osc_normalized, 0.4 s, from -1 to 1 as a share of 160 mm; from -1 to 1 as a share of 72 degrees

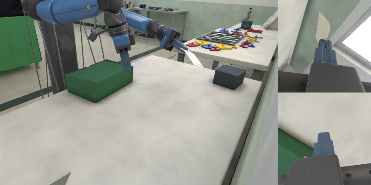R 451 -111 157, 16 18 -97, 74 -68 0, 0. L 537 177 184, 91 -35 -23, 33 26 91, 0. Base. Camera 870 -632 408, -50 73 -47, 81 59 4

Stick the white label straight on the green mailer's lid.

[0.000, 0.000, 0.000, 0.000, 0.000, 0.000, 1.00, -0.101, -0.224, 0.001, -0.048, 0.010, -0.026, 1.00, 0.000, 0.000, 0.000]
